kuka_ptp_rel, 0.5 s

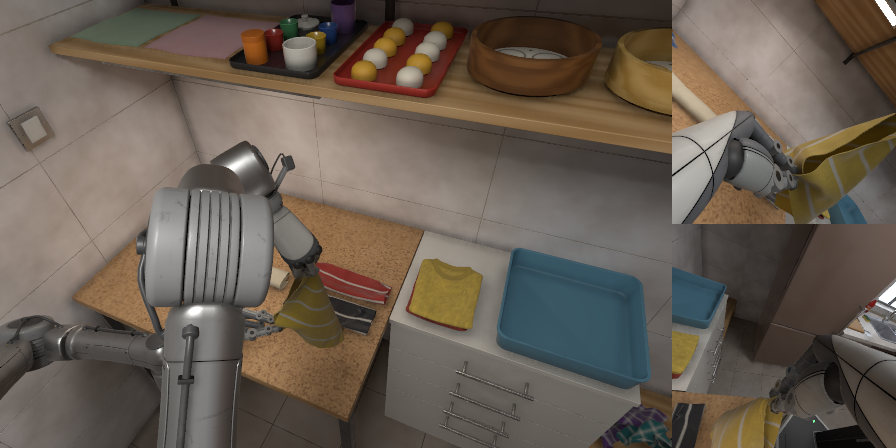R joints 141 23 -130 88 143 -85 169, 611 -78 1197, 16 6 -99, -40 -91 -11, 0, tips 17 43 136, 26 54 136, 8 49 134, -11 46 60. L joints 37 46 -59 128 158 54 -17, 577 10 988, 45 -89 -11, -89 -45 1, 0, tips 17 -42 136, 26 -54 135, 9 -53 136, -11 -46 60. Torso joints 748. Base. Camera 176 -370 1806, 64 33 -69, 41 -91 -5

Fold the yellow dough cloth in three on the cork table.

R: PTP_REL {A1 0.29, A2 4.56, A3 0.58, A4 5.65, A5 -1.42, A6 6.14, A7 -2.93}
L: PTP_REL {A1 9.38, A2 11.15, A3 -7.46, A4 -3.76, A5 -0.28, A6 -20.08, A7 9.81}
SET_torso({t1 2.0})
